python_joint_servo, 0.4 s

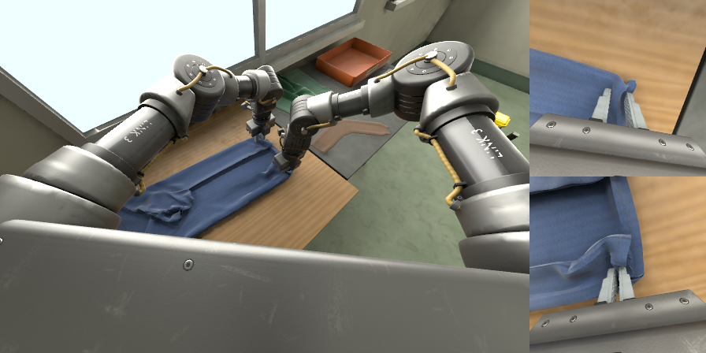R joints 92 3 -121 94 -54 -5 -42, 501 -35 17, 10 8 -99, 66 -75 0, 7. L joints 87 -7 -125 44 -63 15 9, 650 83 18, 9 8 -99, 66 -75 0, 25. Torso joints 739. Base. Head 6 60. Camera 115 6 618, 50 5 -87, 10 -99 0
right.servo_j([1.605, 0.060, -2.120, 1.634, -0.940, -0.095, -0.727])
right.gripper.move(0.007)
left.servo_j([1.515, -0.129, -2.188, 0.769, -1.100, 0.261, 0.157])
left.gripper.move(0.025)
torso.move(0.739)
base.move(0.000, 0.000, 0.000)
head.move(0.100, 1.051)

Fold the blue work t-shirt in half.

right.servo_j([1.598, 0.046, -2.117, 1.631, -0.945, -0.093, -0.716])
right.gripper.move(0.006)
left.servo_j([1.516, -0.105, -2.174, 0.814, -1.099, 0.234, 0.170])
left.gripper.move(0.009)
head.move(0.098, 1.051)
